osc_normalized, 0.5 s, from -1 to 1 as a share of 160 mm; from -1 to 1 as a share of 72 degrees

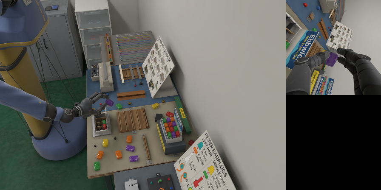R 627 -522 209, 60 73 -32, 15 29 94, 23, tips 0 -23 177, 15 20 177, -15 24 178. Base. Camera 889 -1562 1188, -2 74 -67, 100 0 -3

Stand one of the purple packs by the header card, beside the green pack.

[-0.168, -0.064, -0.088, 0.345, 0.211, -0.407, 0.76, 0.000, 0.000, 0.000, 0.000, -0.006, 0.000, 0.000, 0.000, 0.000, 0.000, 0.000, 0.000]
